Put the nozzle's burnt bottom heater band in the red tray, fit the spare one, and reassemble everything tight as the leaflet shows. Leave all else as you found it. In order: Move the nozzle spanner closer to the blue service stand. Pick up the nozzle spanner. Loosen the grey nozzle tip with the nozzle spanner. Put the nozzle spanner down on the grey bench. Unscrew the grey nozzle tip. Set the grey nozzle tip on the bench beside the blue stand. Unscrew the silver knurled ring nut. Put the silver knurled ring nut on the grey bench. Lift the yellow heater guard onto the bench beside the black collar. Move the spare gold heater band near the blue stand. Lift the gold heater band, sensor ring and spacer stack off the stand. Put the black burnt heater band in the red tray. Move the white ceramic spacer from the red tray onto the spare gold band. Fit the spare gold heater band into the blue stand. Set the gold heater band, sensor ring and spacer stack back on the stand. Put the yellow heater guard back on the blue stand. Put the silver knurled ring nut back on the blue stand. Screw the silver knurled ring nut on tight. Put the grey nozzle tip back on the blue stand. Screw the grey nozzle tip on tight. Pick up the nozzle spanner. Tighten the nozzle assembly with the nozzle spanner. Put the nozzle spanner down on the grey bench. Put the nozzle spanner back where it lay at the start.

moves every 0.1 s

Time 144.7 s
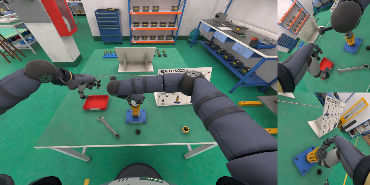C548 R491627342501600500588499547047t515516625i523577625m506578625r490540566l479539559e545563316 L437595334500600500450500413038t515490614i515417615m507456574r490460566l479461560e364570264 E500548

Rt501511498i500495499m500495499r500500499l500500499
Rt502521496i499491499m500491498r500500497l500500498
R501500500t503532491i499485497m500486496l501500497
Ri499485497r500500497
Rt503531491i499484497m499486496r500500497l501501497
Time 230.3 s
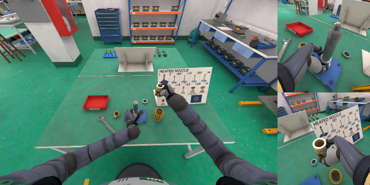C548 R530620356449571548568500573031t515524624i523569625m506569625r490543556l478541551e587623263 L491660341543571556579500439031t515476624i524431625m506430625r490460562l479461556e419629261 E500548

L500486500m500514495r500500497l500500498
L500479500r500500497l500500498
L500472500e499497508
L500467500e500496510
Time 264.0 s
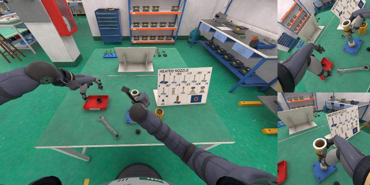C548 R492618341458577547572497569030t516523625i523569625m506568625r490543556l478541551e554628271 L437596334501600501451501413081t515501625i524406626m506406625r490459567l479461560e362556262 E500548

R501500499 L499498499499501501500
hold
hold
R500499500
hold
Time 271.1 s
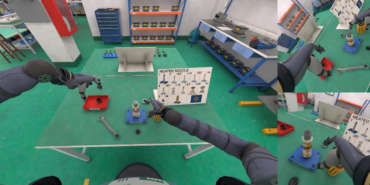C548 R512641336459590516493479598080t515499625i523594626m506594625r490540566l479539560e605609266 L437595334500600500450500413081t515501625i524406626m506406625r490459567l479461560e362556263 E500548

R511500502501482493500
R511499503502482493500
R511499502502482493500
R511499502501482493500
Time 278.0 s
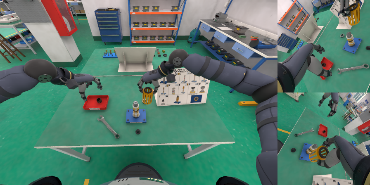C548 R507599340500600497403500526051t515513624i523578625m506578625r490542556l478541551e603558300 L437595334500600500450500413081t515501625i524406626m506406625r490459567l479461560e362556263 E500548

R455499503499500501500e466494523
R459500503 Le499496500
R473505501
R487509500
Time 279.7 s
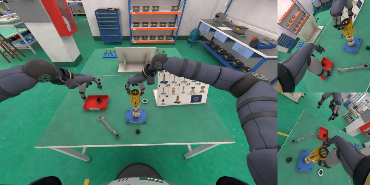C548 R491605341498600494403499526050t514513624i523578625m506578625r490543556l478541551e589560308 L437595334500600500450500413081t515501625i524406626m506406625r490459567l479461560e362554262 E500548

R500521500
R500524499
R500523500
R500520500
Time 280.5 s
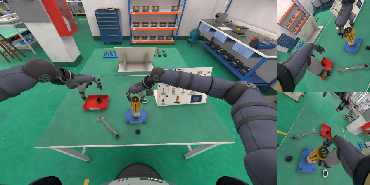C548 R491621341498600494403499526050t514513624i523578625m506578625r490543556l478541551e589568307 L437595334500600500450500413081t515501625i524406626m506406625r490459567l479461560e362554262 E500548

R500512500
R500512500t503530493e500503499
R500511500
R500507499
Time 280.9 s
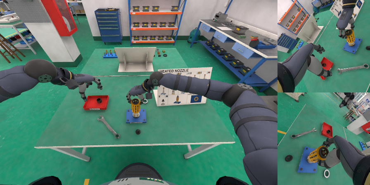C548 R491627341498600494403499526050t514513624i523578625m506578625r490543556l478541551e588571307 L437595334500600500450500413081t515501625i524406626m506406625r490459567l479461560e362554262 E500548

R500502499
hold
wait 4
R500501501
R501503501
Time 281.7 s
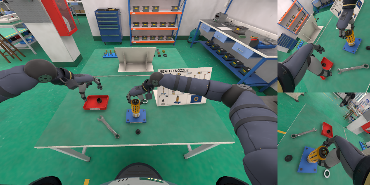C548 R491627341498600494403499526050t514513624i523578625m506578625r490543556l478541551e588571307 L437595334500600500450500413081t515501625i524406626m506406625r490459567l479461560e362554262 E500548

R501505501
R500505500
R500505500
R500506500
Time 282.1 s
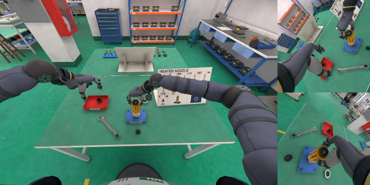C548 R491630342498600494403499526050t515513624i523578625m506578625r490543556l478541551e588572307 L437595334500600500450500413081t515501625i524406626m506406625r490459567l479461560e362554263 E500548

R500507500
R500508500
R500507500501500500500
R500506499502500500500
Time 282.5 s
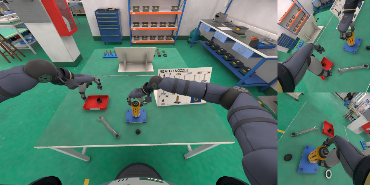C548 R491633342498600495403499526050t515513624i523578625m506578625r490543556l478541551e587574307 L437595334500600500450500413081t515501625i524406626m506406625r490459567l479461560e362554262 E500548

R500506499502500500500
R501505499502500500500
hold
R500500500
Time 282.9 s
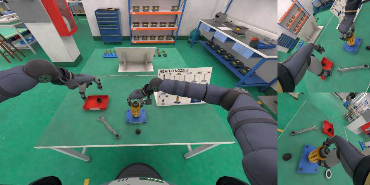C548 R492635341498600498403499526050t515513624i523578625m506578625r490543556l478541551e588575306 L437595334500600500450500413081t515501625i524406626m506406625r490459567l479461560e362554262 E500548

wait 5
R500500500t501515498i499492499m500493498
Rt501500500i500499500m500499500
Rt500499500i500502500m500501500
Rt500498500i500503500m500503500
Rt500497500i500504500m500504500
Rt500493500i500507500m500508500r500499502l500499501
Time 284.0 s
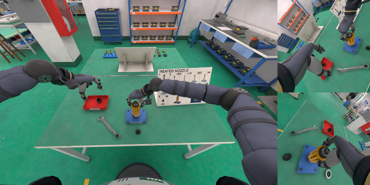C548 R491635342498600498403499526057t515509624i524581625m506582625r490543556l478541551e588575306 L437595334500600500450500413081t515501625i524406626m506406625r490459567l479461560e362554262 E500548

Rt500490500i500511500m500511500r500500504l500499504
Rt500493500r500499504l500499503
Rt500497500r500499503l501499505
Rr500497504l501499504
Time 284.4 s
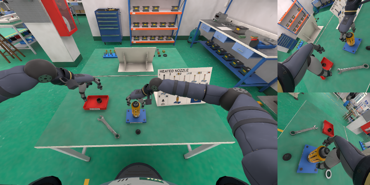C548 R491635342498600498403499526077t515501624i524592625m506592625r490542561l478540555e588575306 L437595334500600500450500413081t515501625i524406626m506406625r490459567l479461560e362554262 E500548

Rr500498504l501499504
Rl500500502
Rr500500502
Rr500500502l500500501
hold
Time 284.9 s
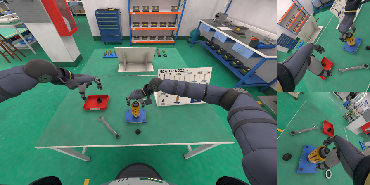C548 R491635342498600498403499526077t515501624i524592625m506592625r490540566l478539560e588575306 L437595334500600500450500413081t515501625i524406626m506406625r490459567l479461560e362554262 E500548

R500493500
R500480500
R502474503501503500500
R504477507500507500500e506485501
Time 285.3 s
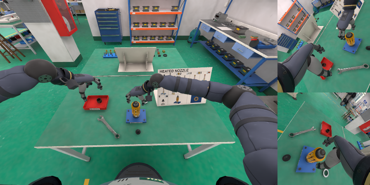C548 R492627343498600498404498529077t515501624i524592625m506592625r490540566l479539560e589572306 L437595334500600500450500413081t515501625i524406626m506406625r490459567l479461560e362554262 E500548

R507485511500512500500
R509493515500516500500
R510499518500518500500
R509500518500519500500
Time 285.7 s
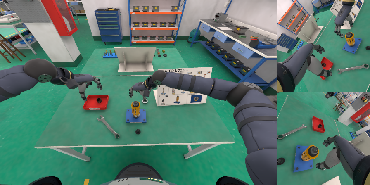C548 R495624349497600499414498550077t515501624i524592625m506592625r490540566l479539560e591569306 L437595334500600500450500413081t515501625i524406626m506406625r490459567l479461560e362554262 E500548

R509500518500519499500
R510500518500518499500
R510500518501518500500t500502500i500499500m500499500
R510500517501518500500t500510501i500496501m500496500r500501499l500500499
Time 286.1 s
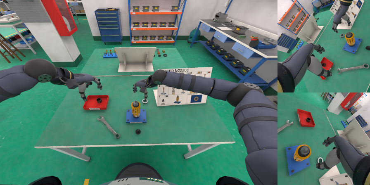C548 R500624357497600500430499572075t515502624i524592625m506592625r490540566l479539560e591569306 L437595334500600500450500413081t515501625i524406626m506406625r490459567l479461560e362554263 E500548

R510500517500518499500t500504500i500497500m500497500r500501500l501500500e495498503
R509500518500519499500t500507500i500496500m500497500l500500499e495497503
R509499518500519499500t501516499i500491500m500492499r500500498l500500498
R509500517500518499500t500502500i500499500m500498500r500499500l501500500
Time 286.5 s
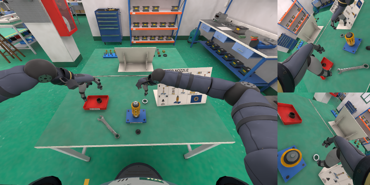C548 R504624365498600499453500588054t515515624i524584626m506585625r490541565l478539558e589569307 L437595334500600500450500413081t515501625i524406626m506406625r490459567l479461560e362554263 E500548

R510500518501518500500t500494500l500500501
R510500518501518500500
R509502517500518499500t500495500r500500501
R508506515500518499500
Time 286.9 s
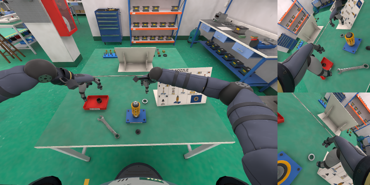C548 R508625372499600500478500598066t515507625i524587626m506587625r490540566l478539560e586570309 L437595334500600500450500413081t515501625i524406626m506406625r490459567l479461560e362554263 E500548

R507514513500517499500
R505524510500516499500e487510503
R503535506500514500500e487515501
R502545502500513500500e485522499
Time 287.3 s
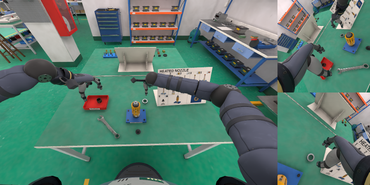C548 R510636376499600500500500600066t515507625i524587626m506587625r490540566l478539560e580574310 L437595334500600500450500413081t515501625i524406626m506406625r490459567l479461560e362555262 E500548

R500548500500512499500e483525497
R500546500501510499500e483524497
R500538500501508500500
R500528499500506500500
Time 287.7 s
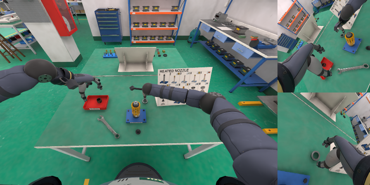C548 R510655376500600500515500599066t515507625i524587626m506587625r490540566l478539560e573584308 L437595334500600500450500413081t515501625i524406626m506406625r490459567l479461560e362554262 E500548

R500517499500504500500
hold
R500501500
hold
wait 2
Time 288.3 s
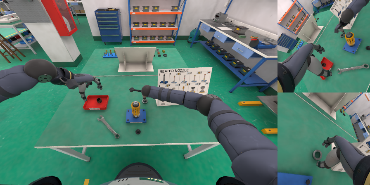C548 R510657376500600500517500599066t515507625i524587626m506587625r490540566l478539560e571587308 L437595334500600500450500413081t515501625i524406626m506406625r490459567l479461560e362554262 E500548

hold
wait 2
R501508500t500503500i500499500m500499500
R501515500t501511500i500495500m500494500r500501498l501500498
R501516500t500504500i500499500m500498500r500501500l501500500
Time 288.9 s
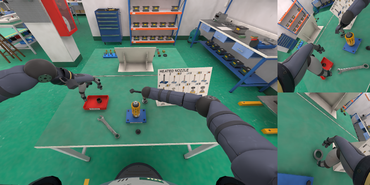C548 R510661376500600500517500599057t516513625i524584626m506584625r490540565l479539559e570588307 L437595334500600500450500413081t515501625i524406626m506406625r490459567l479461560e362554262 E500548

R500513500t500498500i500499500
R500511500i500501500m500502500r500500501l500500501
R500510499
R501510499
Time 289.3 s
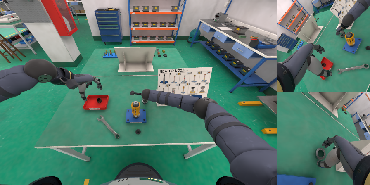C548 R510666376500600500517500599062t515509625i524585626m506585625r490540566l479539560e569591306 L437595334500600500450500413081t515501625i524406626m506406625r490459567l479461560e362554262 E500548

R500510500
hold
R500502500
hold
Rt500508500i500492500m500492500
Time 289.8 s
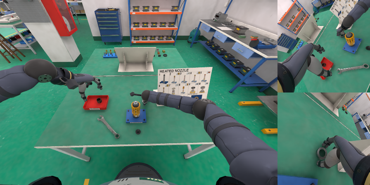C548 R510668376500600500517500599062t515508625i524585626m506585625r490540566l479539560e568592306 L437595334500600500450500413081t515501625i524406626m506406625r490459567l479461560e362554262 E500548

Rt500512500i500489500m500488500
Rt500511500i500488500m500488500
Rt500510500i500488500m500488500
Rt500504499i500498499m500498499
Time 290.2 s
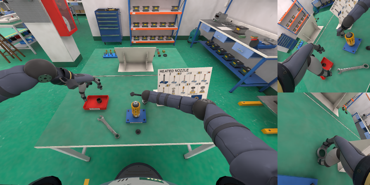C548 R510668376500600500517500599042t515517625i524574626m506574626r490540566l479539560e568592306 L437595334500600500450500413081t515501625i524406626m506406625r490459567l479461560e362554262 E500548

Rt501517496i499494498m500495497r500500497l500500498
Rt503530491i498489496m500490495
Rt503530492i498486497m500487496r500500497l501500497
R499497500t502530491i498482496m499483495r500500497
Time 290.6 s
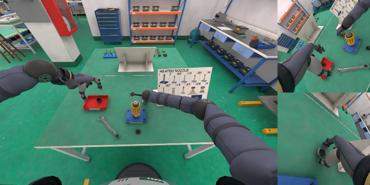C548 R510669376500600500517500599040t516520624i524575625m506574625r490540563l479539557e568592306 L437595334500600500450500413081t515501625i524406626m506406625r490459567l479461560e362554262 E500548

R499495500l501501497
R500490500t502527493i499484497m500486496r500500497e503493503
R501486500t501522495i499487498m500489497r500500497l500500498e505490504
R500487500t501524494l500500498
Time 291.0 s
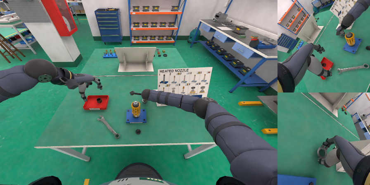C548 R510665376500600501517500599040t515519624i524574625m506573625r491540560l479540554e569590307 L437595334500600500450500413081t515501625i524406626m506406625r490459567l479461560e362554262 E500548

R500494499t502527493i498485497m500487496r499501497l500500498
Rt502530491i498484496m500485495l500501498
Rt502531491i498483496
Rr500501499l500501499
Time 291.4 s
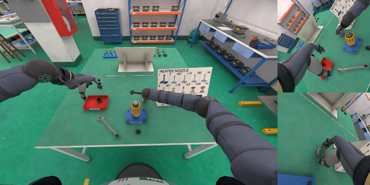C548 R510663376500600500517500599040t515519624i524574625m506573625r490541557l479541552e570589307 L437595334500600500450500413081t515501625i524406626m506406625r490459567l479461560e362554262 E500548

R500494500500498500500l500501499
R500485500500493500500
R500475500500487500500r500501499
R501469500500484500500
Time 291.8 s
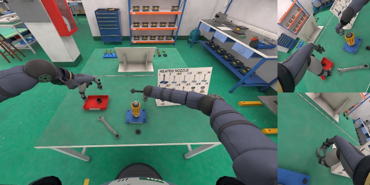C548 R510656376500600500504500600040t515519624i524574625m506573625r490542556l478542551e573586307 L437595334500600500450500413081t515501625i524406626m506406625r490459567l479461560e362554262 E500548

R501466500500483500500
R500466500500482500500e519477502
R499465500500482501500e517476502
R500465500500482501500e516477501
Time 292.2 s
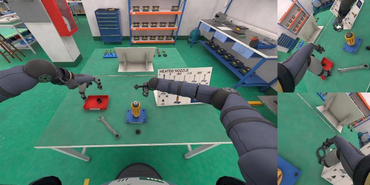C548 R510642376499600501478499597040t515519624i524574625m506573625r490542556l478542551e582577308 L437595334500600500450500413081t515501625i524406626m506406625r490459567l479461560e362555262 E500548

R500466499500482500500
R501466500500482500500
R500465500499482500500
R500466500499482500500
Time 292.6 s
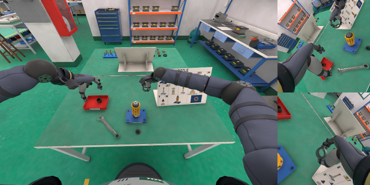C548 R510627376500600500453500588040t515519624i524574625m506573625r490542556l478542551e587569308 L437595334500600500450500413081t515501625i524406626m506406625r490459567l479461560e362554262 E500548

R499469499500482500500
R499474498500482500500
R499481497500481500500
R498489495500482500500e502494500
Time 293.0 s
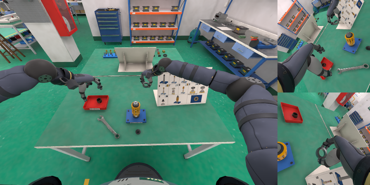C548 R510618375500600500431500572040t515519624i524574625m506573625r490542556l478542551e589564308 L437595334500600500450500413081t515501625i524406626m506406625r490459567l479461560e362554262 E500548

R497494494500482501500
R497498493500482500500
R496500492500482500500
R495500492499482500500
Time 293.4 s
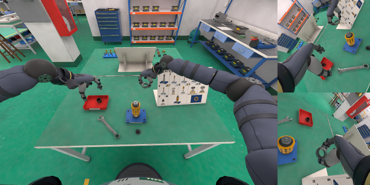C548 R508617372499600500414499551040t515519624i524574625m506573625r490542556l478542551e589564308 L437595334500600500450500413081t515501625i524406626m506406625r490459567l479461560e362554262 E500548

R496500493499482500500
R496500492500482500500
R496500492500482500500
R496499492500482500500
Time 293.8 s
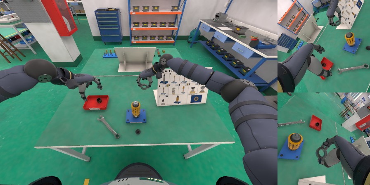C548 R506617369499600500404500527040t515519624i524574625m506573625r490542556l478542551e586567309 L437595334500600500450500413081t515501625i524406626m506406625r490459567l479461560e362554262 E500548

R496500492500482500500
R496500492500482500500e490501504
R496500493500482500500e489501504
R496499493500482500500e488499505
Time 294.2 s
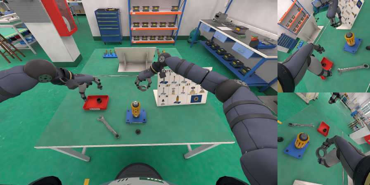C548 R504617365499600500400499500040t515519624i524574625m506573625r490542556l478542551e582568310 L437595334500600500450500413081t515501625i524406626m506406625r490459567l479461560e362554262 E500548

R496499492500482500500e487501505
R496498492500482500500e487501504
R496500492500482500500e485501505
R496500492500482500500
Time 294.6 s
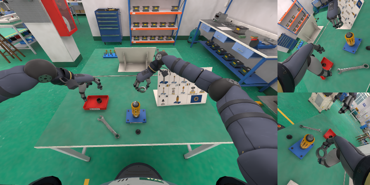C548 R503617362499600500404499473040t515519624i524574625m506573625r490542556l478542551e577569312 L437595334500600500450500413081t515501625i524406626m506406625r490459567l479461560e362554262 E500548

R497500493500482500500
R496499492500482500500
R496499492500482500500
R496499492500482499500
